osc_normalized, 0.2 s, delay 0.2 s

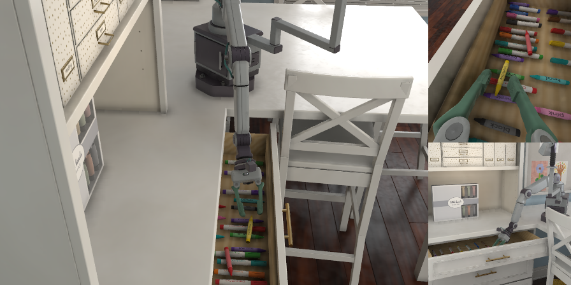R 345 494 783, 41 63 -65, 72 -66 -19, 34. Camera 1108 1200 1727, -54 -62 -56, -75 66 0

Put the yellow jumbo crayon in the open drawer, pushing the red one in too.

[0.007, -0.003, 0.326, 0.000, 0.000, 0.000, 0.33]
